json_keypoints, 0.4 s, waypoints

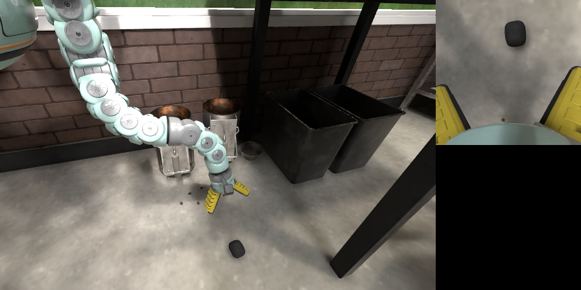R 537 -186 196, 17 -31 -93, -98 -15 -13, 87. Camera 378 -547 719, 25 76 -60, 95 -30 2
{"arm": {"points": [516.6, -148.5, 307.6, 589.8, -178.0, 202.6, 485.0, -193.8, 188.4]}}

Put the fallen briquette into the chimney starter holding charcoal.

{"arm": {"points": [516.9, -148.4, 209.3, 590.2, -177.9, 104.3, 485.4, -193.7, 90.0]}}
